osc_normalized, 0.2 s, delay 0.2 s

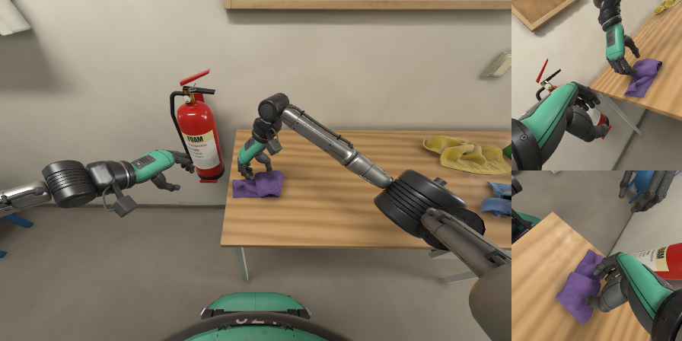R 478 -12 900, 2 -34 -94, -3 94 -34, 44, tips 14 17 125, 21 76 125, 4 76 126, -13 77 121, -28 79 109. L 428 206 939, 29 -21 -94, -78 52 -35, 44, tips 15 -18 124, 21 -77 125, 4 -76 125, -12 -77 121, -27 -78 109. Base. Head 0 43. Camera 126 0 1317, 66 0 -75, 0 -100 0

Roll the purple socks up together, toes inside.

[0.012, -0.070, -0.002, 0.181, -0.003, -0.022, -0.08, -0.005, -0.016, 0.000, 0.000, 0.016, 0.000, 0.000, 0.016, 0.000, -0.001, 0.008, 0.000, 0.000, 0.012, 0.000, 0.014, 0.024, 0.020, 0.009, 0.024, 0.025, 0.08, 0.000, 0.000, 0.000, 0.000, 0.000, 0.000, 0.000, 0.000, 0.000, 0.000, 0.000, 0.000, 0.000, 0.000, 0.000, 0.000, 0.000, 0.000, 0.000, 0.000]
